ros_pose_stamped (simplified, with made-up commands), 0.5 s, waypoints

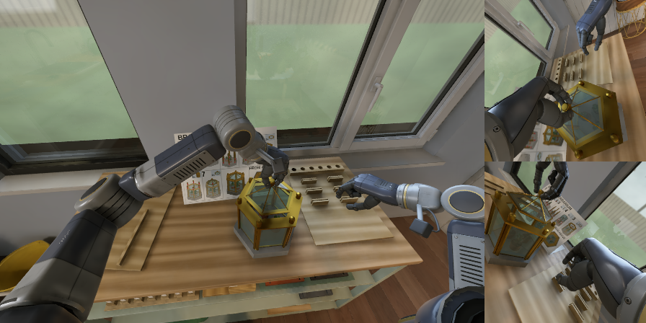R 422 -350 203, 28 20 -94, 76 54 35, 13, tips 15 27 124, 15 66 125, 7 43 74, -10 40 66, -21 40 59. L 461 -127 267, 0 0 -100, -50 87 0, 12, tips 15 -31 124, 24 -58 125, 6 -59 125, -10 -43 56, -22 -42 51. Base. Camera 118 -10 650, 75 -7 -66, -9 -100 0
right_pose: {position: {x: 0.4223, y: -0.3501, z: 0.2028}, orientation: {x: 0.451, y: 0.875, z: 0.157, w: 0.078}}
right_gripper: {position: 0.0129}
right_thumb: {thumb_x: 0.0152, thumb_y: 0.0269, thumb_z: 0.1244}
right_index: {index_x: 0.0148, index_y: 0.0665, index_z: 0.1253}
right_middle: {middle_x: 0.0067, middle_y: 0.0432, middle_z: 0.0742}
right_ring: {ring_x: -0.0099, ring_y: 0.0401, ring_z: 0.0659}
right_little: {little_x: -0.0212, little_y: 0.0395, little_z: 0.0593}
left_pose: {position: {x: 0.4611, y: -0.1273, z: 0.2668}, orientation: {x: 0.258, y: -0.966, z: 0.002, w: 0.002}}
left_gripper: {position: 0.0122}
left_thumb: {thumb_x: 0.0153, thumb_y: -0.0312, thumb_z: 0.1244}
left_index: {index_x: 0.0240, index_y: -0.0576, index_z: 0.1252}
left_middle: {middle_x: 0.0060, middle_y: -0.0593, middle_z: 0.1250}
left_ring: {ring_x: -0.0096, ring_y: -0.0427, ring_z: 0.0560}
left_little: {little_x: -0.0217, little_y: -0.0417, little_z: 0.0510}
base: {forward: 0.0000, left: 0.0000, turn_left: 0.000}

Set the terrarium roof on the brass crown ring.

right_pose: {position: {x: 0.4223, y: -0.3500, z: 0.2028}, orientation: {x: 0.450, y: 0.875, z: 0.157, w: 0.078}}
right_gripper: {position: 0.0128}
right_thumb: {thumb_x: 0.0151, thumb_y: 0.0265, thumb_z: 0.1244}
right_index: {index_x: 0.0147, index_y: 0.0661, index_z: 0.1252}
right_middle: {middle_x: 0.0065, middle_y: 0.0435, middle_z: 0.0737}
right_ring: {ring_x: -0.0100, ring_y: 0.0404, ring_z: 0.0650}
right_little: {little_x: -0.0210, little_y: 0.0396, little_z: 0.0594}
left_pose: {position: {x: 0.4606, y: -0.1287, z: 0.2561}, orientation: {x: 0.239, y: -0.971, z: 0.013, w: 0.004}}
left_gripper: {position: 0.0000}
left_thumb: {thumb_x: 0.0154, thumb_y: -0.0420, thumb_z: 0.1215}
left_index: {index_x: 0.0225, index_y: -0.0546, index_z: 0.1238}
left_middle: {middle_x: 0.0058, middle_y: -0.0533, middle_z: 0.1222}
left_ring: {ring_x: -0.0097, ring_y: -0.0429, ring_z: 0.0558}
left_little: {little_x: -0.0213, little_y: -0.0417, little_z: 0.0509}
base: {forward: 0.0000, left: -0.0002, turn_left: 0.000}
